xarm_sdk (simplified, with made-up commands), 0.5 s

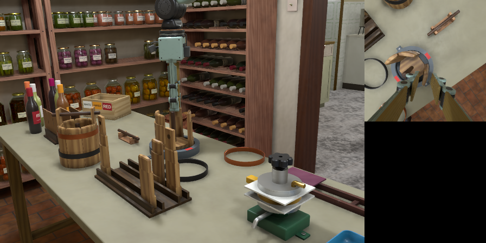R 954 153 942, -1 1 -100, 50 -87 -1, 34. Base. Camera 173 1146 1243, 58 -77 -28, -80 -59 -4
arm.set_servo_cartesian([954.3, 152.6, 941.9, -179.5, 0.1, 29.9])
arm.set_gripper_position(166)
base.move(0.0, 0.0, 0.0)

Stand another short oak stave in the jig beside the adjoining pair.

arm.set_servo_cartesian([912.7, 227.7, 986.6, -179.6, 0.1, 18.3])
base.move(0.0, 0.1, 0.0)
